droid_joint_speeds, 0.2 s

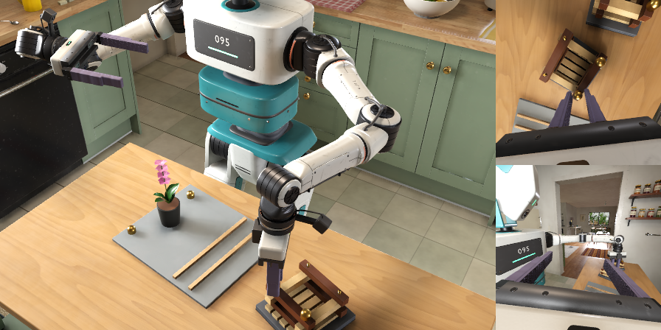R joints 64 37 -37 89 -36 82 -48, 412 -54 382, -37 93 -7, 93 35 -13, 128. L joints 85 56 -80 69 -95 95 128, 535 444 94, 0 0 -100, 90 43 0, 31. Torso joints 397. Base. Camera 1130 837 952, -62 -48 -61, -61 80 -1

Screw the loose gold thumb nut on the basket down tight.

[0.00, 0.00, 0.00, 0.00, 0.00, 0.00, 0.00, 0.00, -0.04, 0.00, 0.06, 0.01, -0.03, 0.01, 1.61, 1.00, 0.000, 0.000, 0.000, 0.00]
